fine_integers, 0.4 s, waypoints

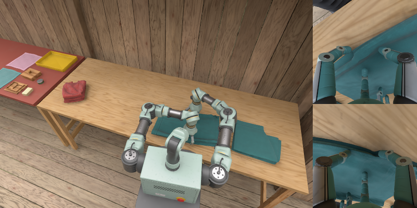R 609 -92 27, 0 0 -100, -10 -100 0, 74, tips 0 -45 147, 39 23 147, -39 22 147. L 398 -72 28, 0 -1 -100, 9 100 -1, 74, tips 0 46 147, 39 -22 147, -39 -22 147. Base. Camera -390 -35 1226, 66 16 -74, 20 -98 -3
60907,-9194,2672,31371,-1543,35,7414,0,-4546,14671,3912,2271,14680,-3866,2206,14702,39841,-7170,2826,1378,31338,-84,7425,0,4560,14690,3884,-2247,14689,-3887,-2249,14693,0,0,0

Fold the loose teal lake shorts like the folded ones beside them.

60746,-9122,1893,31344,-1522,-111,7447,0,-4525,14674,3922,2235,14686,-3823,2171,14707,39779,-7122,1968,1385,31344,-81,7458,0,4514,14693,3832,-2199,14696,-3924,-2259,14697,19,4,3
